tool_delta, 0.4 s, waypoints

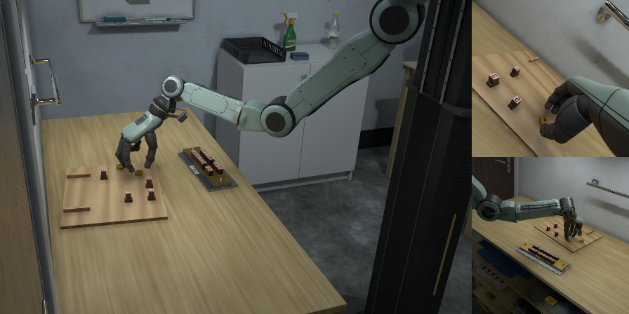R -270 727 1428, -2 100 -1, -90 -2 -43, 33, tips 20 30 149, 31 82 150, 8 82 149, -13 48 80. Base. Camera 774, 2 43 90, 100 -4 0

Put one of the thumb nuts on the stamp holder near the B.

R498499520t500499500i500500500m500500500r500500500 B500500500
